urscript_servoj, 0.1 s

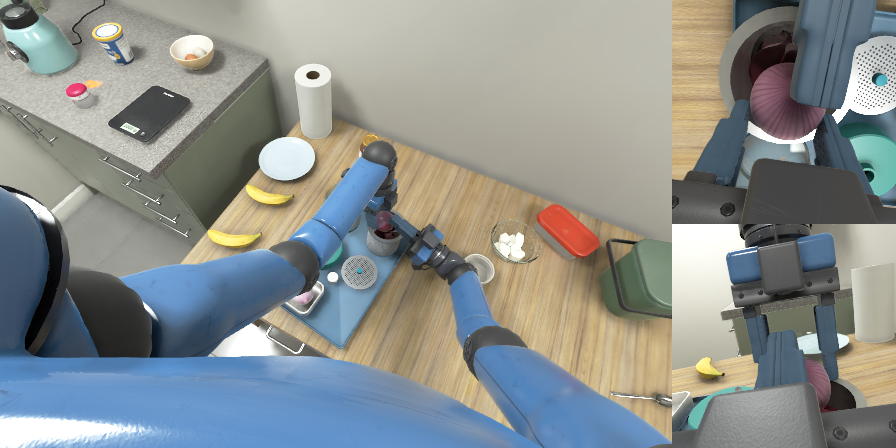R joints 0 20 33 116 -81 -134, 551 -18 175, 38 89 25, 92 -40 2, 0. L joints -18 30 63 7 -94 -95, 577 25 137, -4 -12 -99, -92 39 -1, 55. Torso joints 768. Base. Camera 94 17 917, 48 13 -87, 26 -97 0
servoj([0.0028, 0.3427, 0.5733, 2.0183, -1.4216, -2.3309]) # right
rq_move(255) # right
servoj([-0.3124, 0.5253, 1.1039, 0.1264, -1.6344, -1.6562]) # left
rq_move(106) # left
set_torso([0.768])
set_base([0.000, 0.000, 0.0000])

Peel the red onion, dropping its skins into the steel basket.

servoj([0.0135, 0.3316, 0.5914, 2.0036, -1.4279, -2.3142]) # right
rq_move(146) # right
servoj([-0.3123, 0.5295, 1.0959, 0.1239, -1.6308, -1.6551]) # left
rq_move(132) # left
set_base([0.000, 0.000, -0.0001])
